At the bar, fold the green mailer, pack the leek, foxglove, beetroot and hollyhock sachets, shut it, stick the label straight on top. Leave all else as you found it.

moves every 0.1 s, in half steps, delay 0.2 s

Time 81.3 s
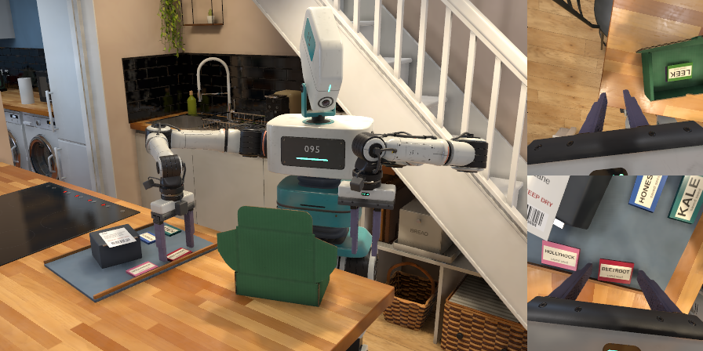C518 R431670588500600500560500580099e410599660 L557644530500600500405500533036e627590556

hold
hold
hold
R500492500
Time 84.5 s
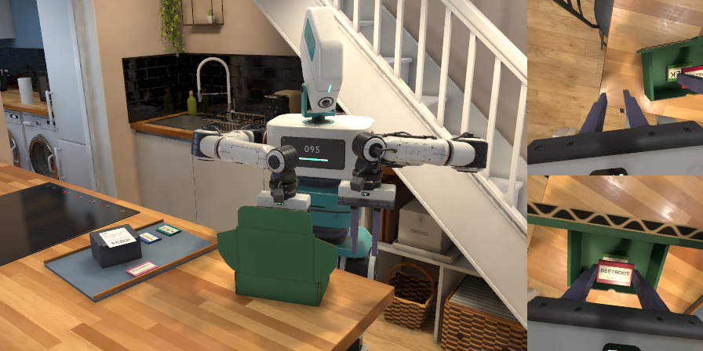C518 R508656544500600500405500532074e457590599 L558644530500600500405500533036e627590556

R500542500
R500530500500500500513
R502516501
hold
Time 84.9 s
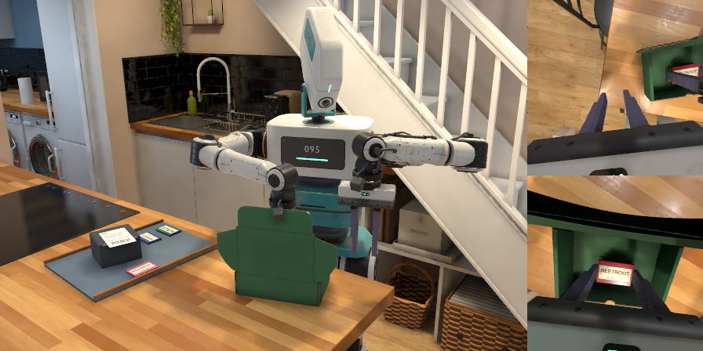C518 R508667545500600500405499532074e456596598 L557644530500600500405500533036e627590556

hold
hold
hold
R498492499
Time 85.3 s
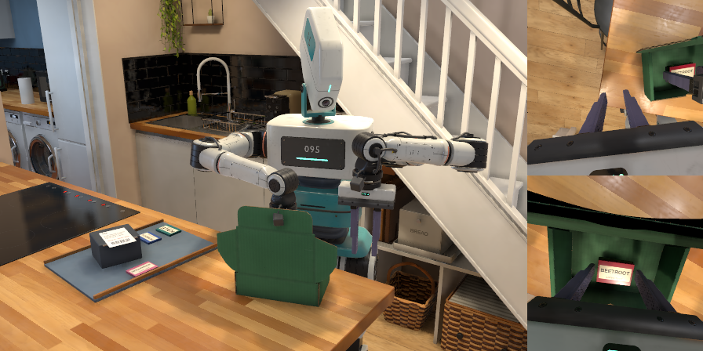C518 R508669545500600500405500532087e456597598 L557644530500600500405500533036e627590556

R498460499
R496426501501502498500
R479414511501514498500
R458422520501528496500
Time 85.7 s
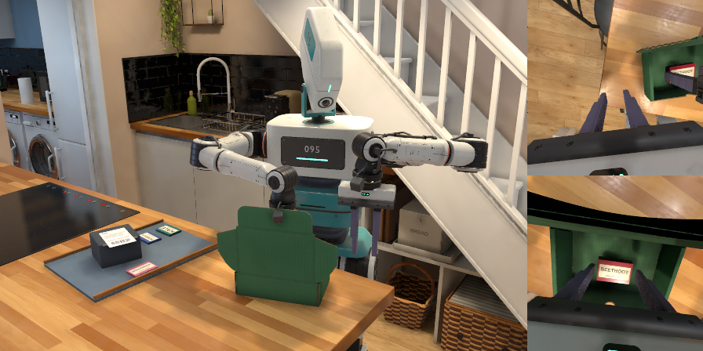C518 R508665545500600500405500532087e456595598 L557644530500600500405500533036e627590556

R432452530502544492500
R414484537503554490503
R407498540503558490500e415498564
R408498542504560491505
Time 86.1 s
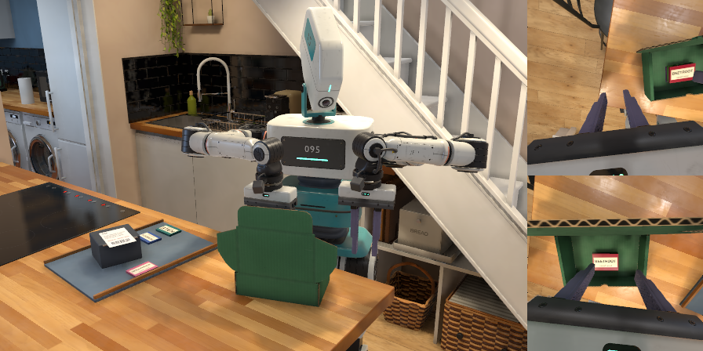C518 R499649549503600500414503551087e447588605 L558644530500600500405500533036e627590556

R409496540504560493500
R409498540504560491500
R407498538504560491500
R404498535502558492500
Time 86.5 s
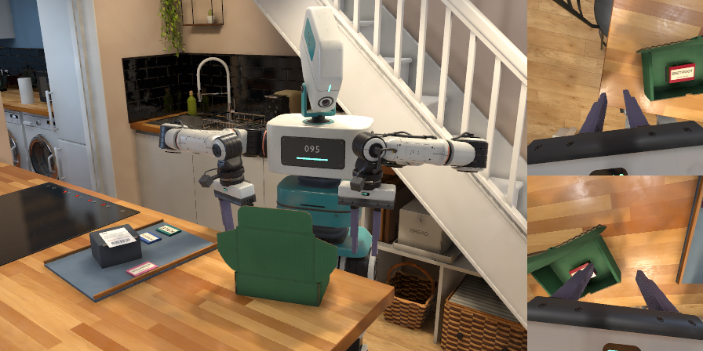C518 R478649558510599499446507584092e429589620 L557644530500600500405500533036e627590556

R400498525502558492500
R395500514504558491504e471506563
R391502504504558491500
R388502499502560492505
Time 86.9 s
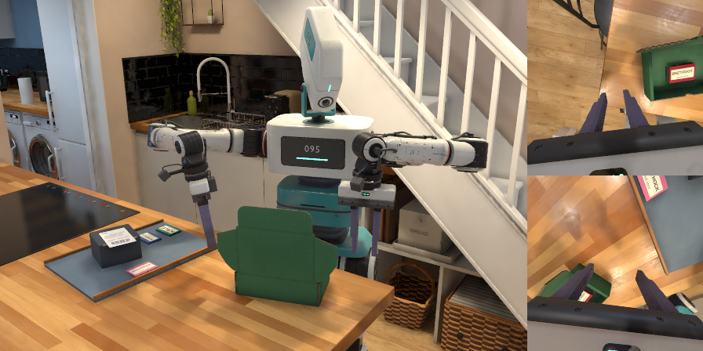C518 R457648565516598494490508599092e417592638 L557644530500600500405500533036e627590556

R386504499502560492500
R385504497504558493500
R385502497504558493500
R395502497502554492500
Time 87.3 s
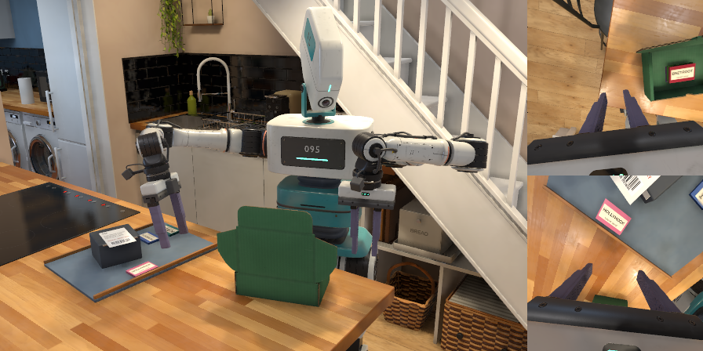C518 R432649566520597488536504593097e413594648 L557644530500600500405500533036e627590556

R436502500501534496500
R480502499
R499500498
hold
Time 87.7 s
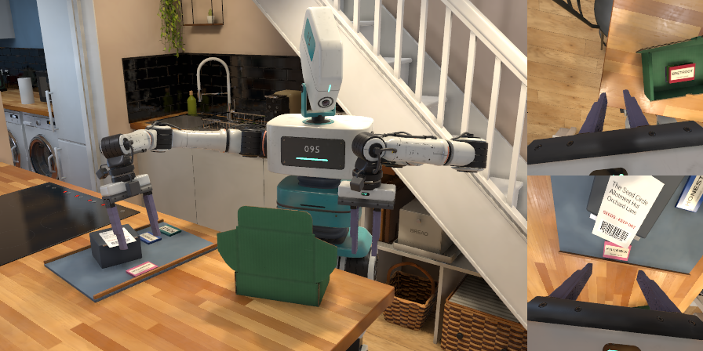C518 R411649565520596483568499574097e412596650 L557644530500600500405500533036e627590556

R500506500
R501536502e497506510
R499570504500502500500e495516517
R499582504
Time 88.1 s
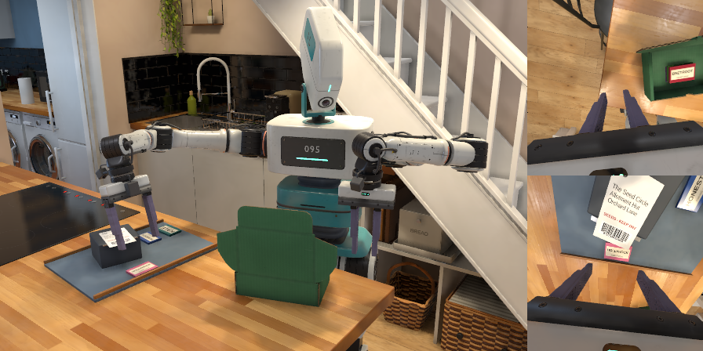C518 R411650565519597483568500573097e412596650 L557644530500600500405500533036e627590556

R499578502
R500558500
R500536500499500502475
R500518500
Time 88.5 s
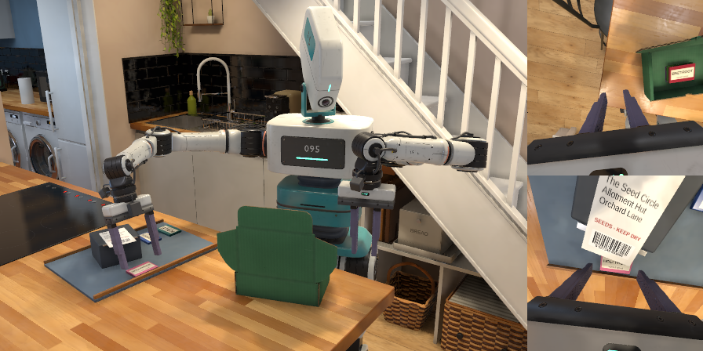C518 R411666566519597483568499573097e411600651 L557644530500600500405500533036e627590556

hold
hold
hold
hold
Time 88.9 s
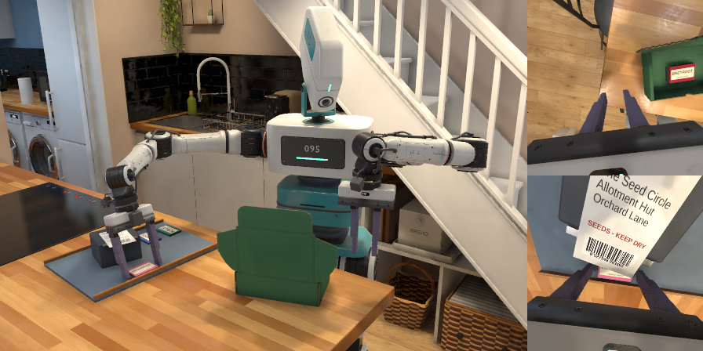C518 R411671566518597483568500573085e411602651 L557644530500600500405500533036e627590556

R500498500
R500488500
R500470500
R502432501
R508400500501504498500
